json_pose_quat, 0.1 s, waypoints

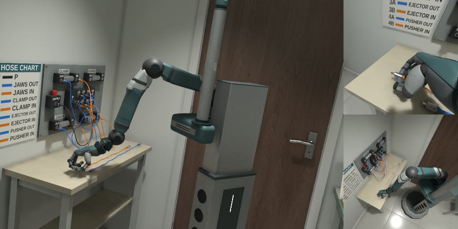R 240 597 26, -27 45 -85, 80 60 6, 0, tips 19 34 106, 19 56 108, 6 37 72. Base. Camera -1161 1144 602, 79 -58 -18, -56 -81 15
{"arm": {"position": [0.240, 0.597, 0.026], "rotation": [0.230, -0.421, -0.865, -0.149], "gripper": 0.000, "thumb": [0.019, 0.034, 0.106], "index": [0.019, 0.056, 0.108], "middle": [0.006, 0.037, 0.072]}, "base": [0.000, 0.000, 0.000]}

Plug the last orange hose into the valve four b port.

{"arm": {"position": [0.241, 0.581, 0.044], "rotation": [0.227, -0.421, -0.865, -0.150], "thumb": [0.020, 0.047, 0.099], "index": [0.022, 0.043, 0.100]}, "base": [0.000, 0.000, 0.001]}
